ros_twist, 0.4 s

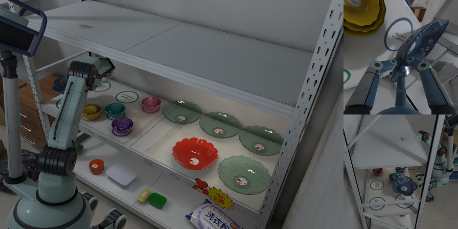R 536 412 173, -4 70 -71, -3 71 70, 0, tips 0 -9 146, 7 5 145, -4 4 146. Base. Camera -508 -818 1070, 70 42 -58, 53 -85 4

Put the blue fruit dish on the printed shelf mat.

twist: {linear: {x: -0.004, y: 0.070, z: 0.000}, angular: {x: 0.03, y: -0.01, z: 0.22}}
gripper: {position: 0.015}
thumb: {thumb_x: 0.000, thumb_y: 0.000, thumb_z: 0.000}
index: {index_x: 0.000, index_y: 0.000, index_z: 0.000}
middle: {middle_x: 0.000, middle_y: -0.003, middle_z: 0.000}
cmd_vel: {linear: {x: 0.000, y: 0.000}, angular: {z: 0.000}}
